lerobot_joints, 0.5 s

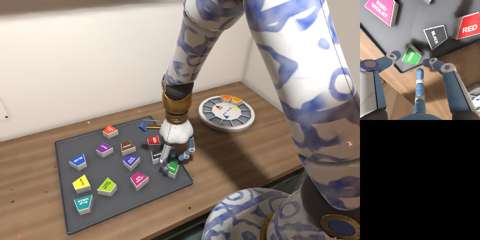R joints -32 29 -21 123 20 31 54, 426 93 851, 0 0 -100, 54 -84 0, 40, tips 0 -53 146, 13 8 147, -13 8 146. Torso joints 525. Base. Camera -7 309 1385, 69 -36 -63, -45 -89 3
{"j1.pos": -32.0, "j2.pos": 28.9, "j3.pos": -20.8, "j4.pos": 123.5, "j5.pos": 20.0, "j6.pos": 30.6, "j7.pos": 53.5, "grip.pos": 28, "thumb_x.pos": 0.0, "thumb_y.pos": -52.8, "thumb_z.pos": 146.4, "index_x.pos": 13.2, "index_y.pos": 7.7, "index_z.pos": 146.7, "middle_x.pos": -13.4, "middle_y.pos": 7.7, "middle_z.pos": 146.5, "t1.pos": 525.0, "forward.pos": 0.0, "left.pos": 0.0, "turn_left.pos": 0.0}

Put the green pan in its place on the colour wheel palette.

{"j1.pos": -30.4, "j2.pos": 31.8, "j3.pos": -18.8, "j4.pos": 123.6, "j5.pos": 21.8, "j6.pos": 27.5, "j7.pos": 52.0, "grip.pos": 28, "thumb_x.pos": 0.0, "thumb_y.pos": -53.3, "thumb_z.pos": 146.6, "index_x.pos": 13.5, "index_y.pos": 7.8, "index_z.pos": 146.2, "middle_x.pos": -13.4, "middle_y.pos": 7.6, "middle_z.pos": 146.5, "t1.pos": 525.0, "forward.pos": 0.0, "left.pos": 0.1, "turn_left.pos": 0.0}
